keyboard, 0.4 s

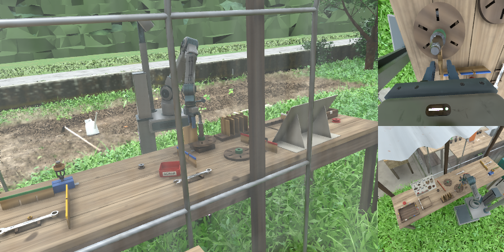R -23 496 1630, 0 100 0, 48 0 -87, 28. Base. Camera 1464, -3 29 96, 100 9 0

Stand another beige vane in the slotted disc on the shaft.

> d2 r71 w2 q10
